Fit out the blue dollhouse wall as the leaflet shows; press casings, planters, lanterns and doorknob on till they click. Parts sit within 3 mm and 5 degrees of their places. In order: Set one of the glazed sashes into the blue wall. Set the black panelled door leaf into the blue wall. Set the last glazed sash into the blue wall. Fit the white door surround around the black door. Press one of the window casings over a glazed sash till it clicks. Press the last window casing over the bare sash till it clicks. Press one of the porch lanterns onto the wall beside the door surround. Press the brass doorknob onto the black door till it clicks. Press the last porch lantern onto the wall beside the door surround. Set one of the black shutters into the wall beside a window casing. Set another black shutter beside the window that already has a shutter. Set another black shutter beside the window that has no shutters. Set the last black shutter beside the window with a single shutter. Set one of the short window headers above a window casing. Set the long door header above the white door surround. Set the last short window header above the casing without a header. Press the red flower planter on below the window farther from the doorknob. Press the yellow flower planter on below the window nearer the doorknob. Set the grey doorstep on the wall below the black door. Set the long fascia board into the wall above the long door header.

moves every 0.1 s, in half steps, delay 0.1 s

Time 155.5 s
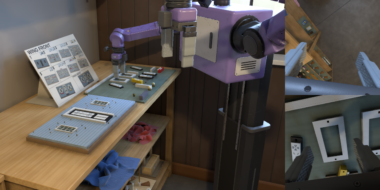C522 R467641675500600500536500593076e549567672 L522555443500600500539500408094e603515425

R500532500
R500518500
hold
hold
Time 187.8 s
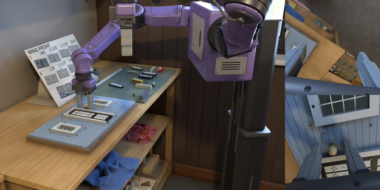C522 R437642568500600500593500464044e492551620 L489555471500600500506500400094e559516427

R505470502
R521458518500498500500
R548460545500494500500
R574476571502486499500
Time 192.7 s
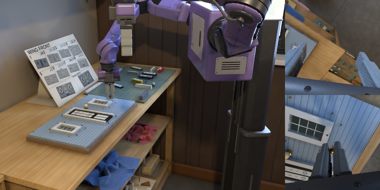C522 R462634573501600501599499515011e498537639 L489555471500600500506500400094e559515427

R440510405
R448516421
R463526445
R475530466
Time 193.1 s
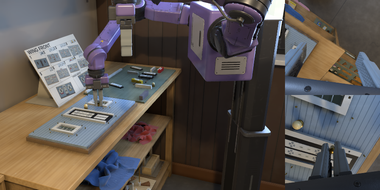C522 R452635556501600500599499515011e492542621 L489555471500600500506500400094e559515427

R488524485
R494512496
hold
hold
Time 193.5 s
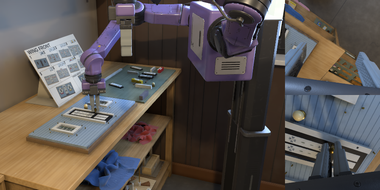C522 R450639553500600500599500515011e492546615 L489555471500600500506500400094e559515427

hold
R499504503
R499506503
R499508503
R498506501
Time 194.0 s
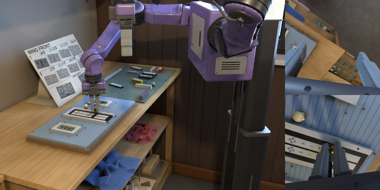C522 R450640553500600500599500515011e491547615 L489555471500600500506500400094e559515427

R500506500
R500506500
R500508500
R500508500
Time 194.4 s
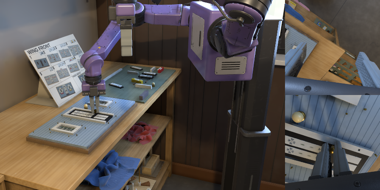C522 R450641553500600500599500515011e491547615 L489555471500600500506500400094e559515427

hold
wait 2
R501512502
R501518502
R501524502
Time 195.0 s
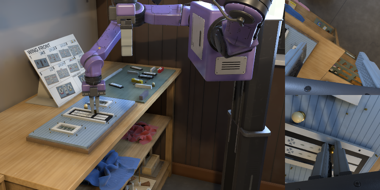C522 R450641553500600500599500515011e491548615 L490555471500600500506500400094e559515427

R501530502
hold
hold
R501518502
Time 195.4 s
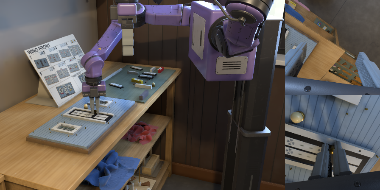C522 R450642553499600500599501515011e491548615 L490555471500600500506500400094e559515427

R501512502
R501510502
hold
hold
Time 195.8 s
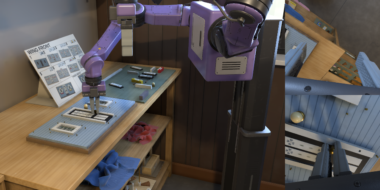C522 R450642553500600500599500515011e491548615 L490555471500600500506500400094e559516427

R501506502
R501502502
R501498502
R501496502
hold
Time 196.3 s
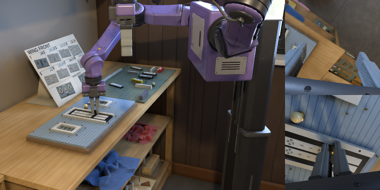C522 R450642553500600500599500515011e491548615 L489555471500600500506500400094e559516427

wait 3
R500500500
R500502500
R501504502
R501506502
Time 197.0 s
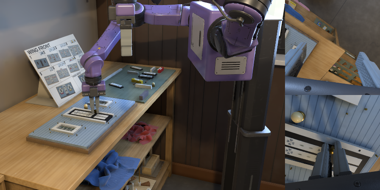C522 R450641553500600500599500515011e491548615 L489555471500600500506500400094e559515427

hold
hold
R501504502500500500534
hold
hold
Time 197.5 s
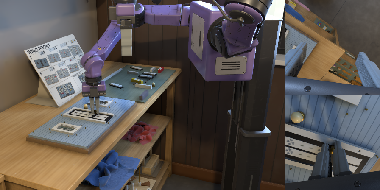C522 R449642553499600500599501515037e491548615 L489555471500600500506500400094e559515427

hold
R503500501
R506482504
R511464513
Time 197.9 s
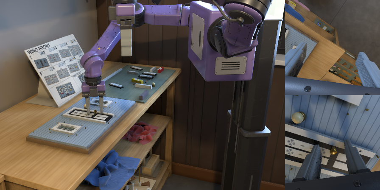C522 R450642553500600500599500515044e491548615 L489555471500600500506500400094e559516427

R525458540500498500500
R543468572500492500500
R558484598500482500500e522458598
R567494610500472500500e531460604
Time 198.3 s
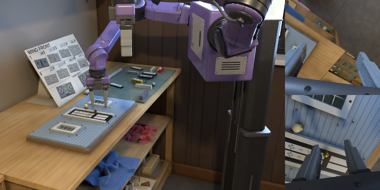C522 R455636561499600500598501518045e493542623 L489555470500600500506500400094e559516427

R571500615501464497500
R571500615501460497500
R571502615501460497500
R571502615502460499500
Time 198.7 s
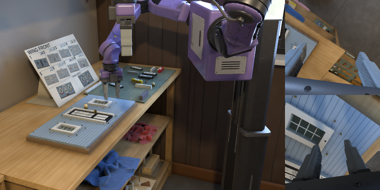C522 R467635581499600500592501538045e499536642 L489555471500600500506500400094e559515427

R572502617502460499500
R572502617502458499500
R572502617501458497500
R572502617501460497500
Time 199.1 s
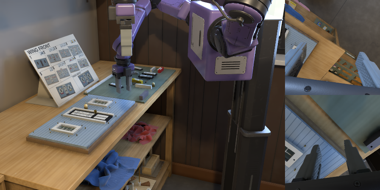C522 R479635601499600500580501559045e512533660 L489555471500600500506500400094e559515427

R572502617501460497500
R569502611502462499500
R557502588502468499500
R543502567502478499500e609564550
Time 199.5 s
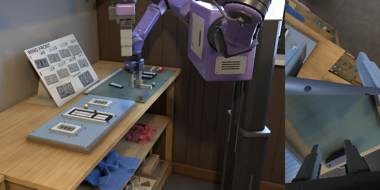C522 R491636621499600499564501577045e533536676 L489555471500600500506500400094e559515427

R531502540502482499500e598596535
R524502525500482500500e611646526
R526502531502484499500e613648508
R536502553504486499500
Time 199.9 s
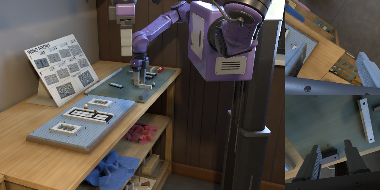C522 R497636628499600498553502585045e558560684 L489555471500600500506500400094e559516427

R551502577504480499500
R564502590502472499500
R569504592504474499500
R563502581504480499500
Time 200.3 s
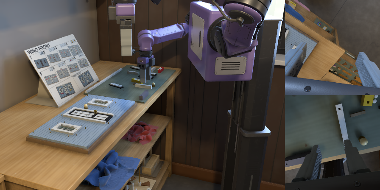C522 R507636642499600498541502591045e582572679 L489555471500600500506500400094e559516427

R550502563
R536502547503494497500
R520502527
hold
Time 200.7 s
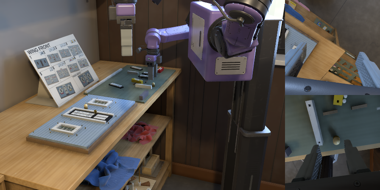C522 R514636651500600500536500593045e594571675 L489555471500600500506500400094e559516427

hold
R501500502
hold
R501506502500500500488
R501522502
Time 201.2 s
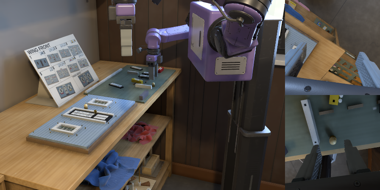C522 R515636651500600500536500593042e594571675 L489555471500600500506500400094e559516427

R503538501
R503548501
R500546500
R500540500499500503500
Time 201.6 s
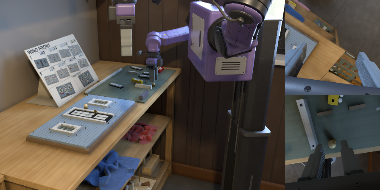C522 R515643651500600500536500593033e593572675 L489555471500600500506500400094e559516427

R500528500
R500516500
R500506500
hold
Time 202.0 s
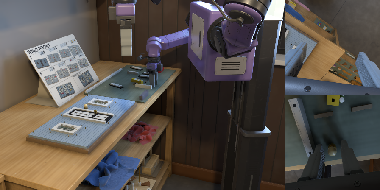C522 R515647651499600500536501593033e593573675 L489555471500600500506500400094e559516427

hold
R500500500500500500468
hold
hold
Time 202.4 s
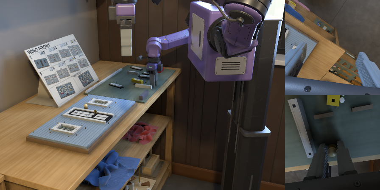C522 R515648651499600500536501593015e593573675 L489555471500600500506500400094e559516427

hold
R500492500
R500474500
R495454498
R477438489500496500500
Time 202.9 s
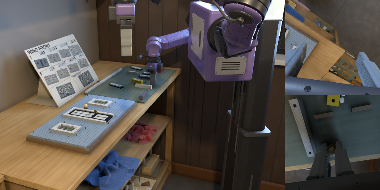C522 R515646651499600500536501593015e594573675 L489555471500600500506500400094e559516427

R452436479502488499500
R428450471501476497500
R411470466499466498500
R406488462498460501500
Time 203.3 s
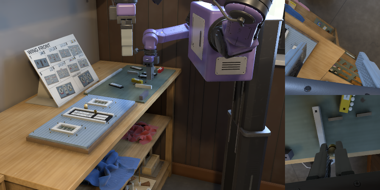C522 R506635648500600500528500596015e579568681 L490555471500600500506500400094e559516427

R407496461498458501500
R409498460499456503500
R408498463501456502500
R407498465501458502500
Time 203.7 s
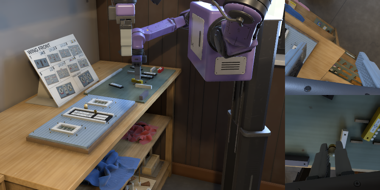C522 R492634642501600500506500600015e561560684 L489555471500600500506500400094e559516427

R407498465498458501500
R408500463498458501500
R407500461498458501500
R407500459499458503500
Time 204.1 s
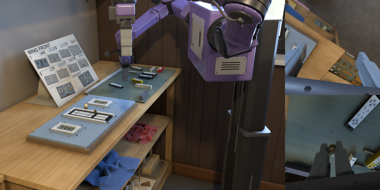C522 R474634635501600501476499597015e532540676 L489555471500600500506500400094e559516427

R407500459499456503500
R407500461499456503500
R408500463498458501500
R415502465498464501500
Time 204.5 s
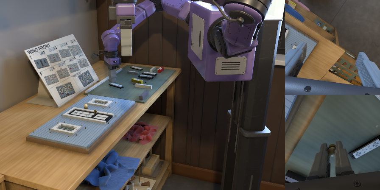C522 R459634629500600501455499589015e520537668 L489555471500600500506500400094e559516427

R423502468498472501500
R438502475499482503500
R455500482499490503500
R476500492
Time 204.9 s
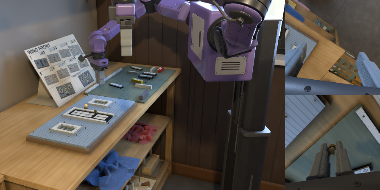C522 R445634623501600500439500579015e509538658 L489555471500600500506500400094e559516427

hold
hold
hold
hold
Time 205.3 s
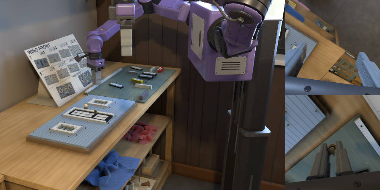C522 R442634622500600500438500578015e508539656 L489555471500600500506500400094e559516427

B500500502
B500500510
B500500524
R501500496 L501500497 B500500539
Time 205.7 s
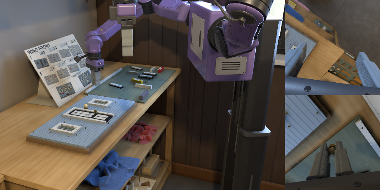C522 R440634618500600499436500577015e505539654 L491555469500600500508500400094e563516426

L502500495 B500500553
R500498494 B500500564
R499498496 L503500497 B500500573
B500500577
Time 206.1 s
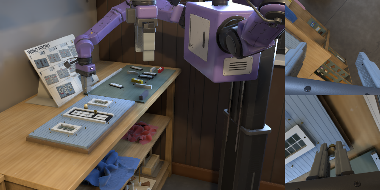C522 R431634592500600500424500565015e488539639 L507555453500600500525500403094e584516424

B500500578
B500500576
B500500571
B500500563
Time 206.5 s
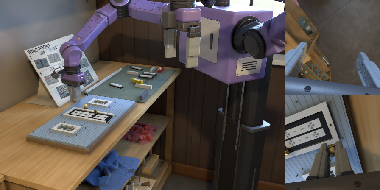C522 R426634558500600500412500547015e472539616 L530555439500600500545500411094e612516427

B500500551
B500500537
R499500504 B500500522
L497500503
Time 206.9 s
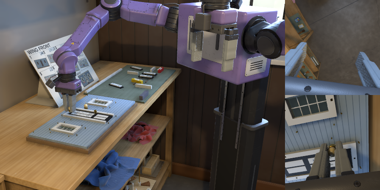C522 R426634539500600500407500536015e465539602 L544555433500600500555500417094e626516431

R498500507 L495500504
hold
R501500502
hold
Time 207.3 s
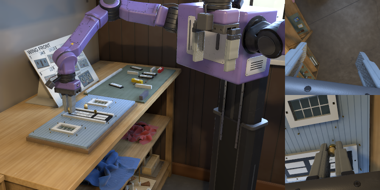C522 R426634540500600500407500536015e465539603 L543555434500600500556500417094e626516431

hold
hold
hold
R498516501
R498530501
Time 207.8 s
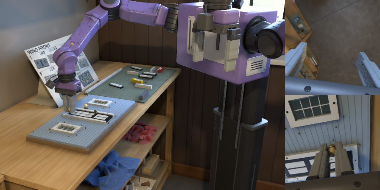C522 R426634540500600500407500536015e465539603 L543555434500600500555500417094e626516431

R496540501
R496536501
R497524503
hold
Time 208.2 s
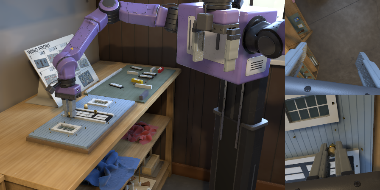C522 R426640540500600500407500536015e465542601 L543555433500600500555500417094e626516431

hold
hold
hold
R501502497
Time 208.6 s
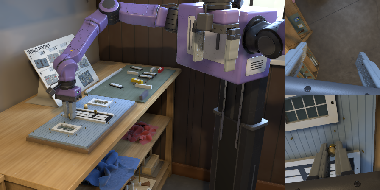C522 R426641540500600500407500536015e464543601 L543555434500600500555500417094e626516431

hold
R501504497
R501504497500502500500
R502506499
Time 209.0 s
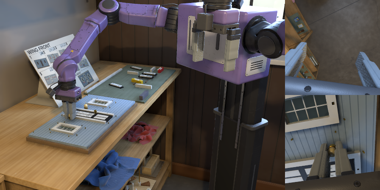C522 R426642540500600500407500536015e464543601 L543555434500600500556500417094e626516431

R500508500
R500508500
R500508500
hold
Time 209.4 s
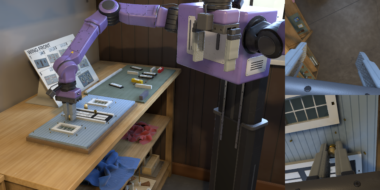C522 R426643540500600500407500537015e464544600 L543555434500600500555500417094e626516431

hold
R500510500
R500518500
R500524500
R500528500
R499528498
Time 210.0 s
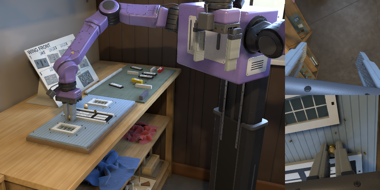C522 R426643540499600500407499537015e464544600 L544555434500600500555500417094e626515431

R500526500
R500516500
R500504500
R500496500
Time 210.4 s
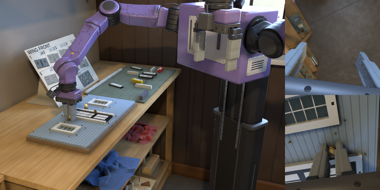C522 R426644540499600500407499537015e464544600 L544555434500600500555500417094e626516431

R500490500
hold
hold
hold
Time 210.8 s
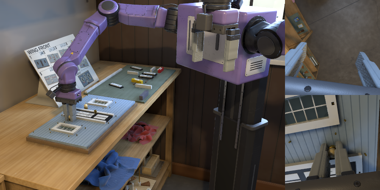C522 R426644540500600500407500537015e464544600 L543555433500600500556500417094e626516431

R501490497500500500540
R501490497500500500540
R503492501500500500540
R503502501502500499533
R501502502
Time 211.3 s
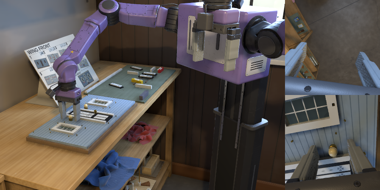C522 R426642539500600500407500537060e464543600 L544555434500600500556500417094e626515431

hold
R501498502
R501478504
R505460513
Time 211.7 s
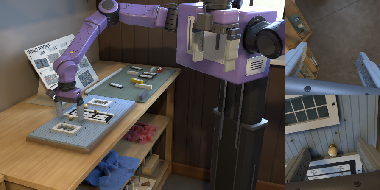C522 R426642540500600500407500537088e464543600 L543555433500600500555500417094e626516431

R514456544
R525468582500502500500
R534482613500504500500
R539492626500508500500
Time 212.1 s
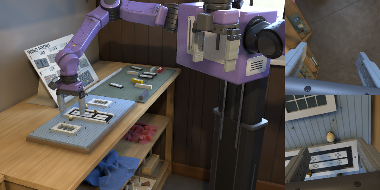C522 R429636549499600500407499537088e468538614 L543555433500600500555500417094e626516431

R543500631500510500500
R543502631500512500500
R545502631501512497500
R543502631501512497500
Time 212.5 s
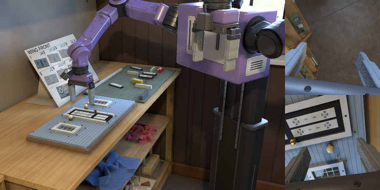C522 R436635571499600499410499543088e479542637 L543555434500600500555500417094e626516431

R544504629501512497500
R545506626501512497500e642654600
R547506625501512497500e642628570
R545504632504514499500
